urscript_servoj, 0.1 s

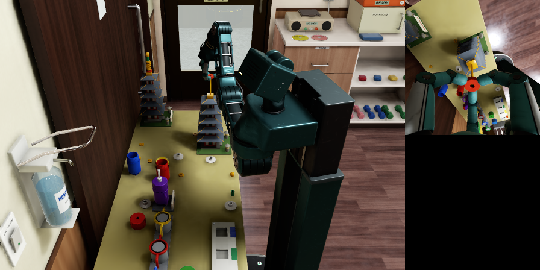R joints 94 88 61 18 -112 165, 71 -568 1080, -1 0 -100, -40 92 1, 22, tips 0 -20 135, 16 9 135, -17 10 136. Torso joints 445. Base. Camera 431 860 1808, -18 -80 -57, -97 23 -1
servoj([1.6403, 1.5399, 1.0683, 0.3198, -1.9554, 2.8790])
rq_move(217)
set_thumb([0.000, -0.020, 0.135])
set_index([0.016, 0.009, 0.135])
set_middle([-0.017, 0.010, 0.136])
set_torso([0.445])
set_base([0.000, 0.000, 0.0000])

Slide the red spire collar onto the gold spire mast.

servoj([1.6447, 1.4807, 1.1313, 0.3307, -1.9599, 2.8867])
rq_move(242)
set_thumb([0.000, -0.014, 0.133])
set_index([0.007, 0.004, 0.130])
set_middle([-0.007, 0.004, 0.130])
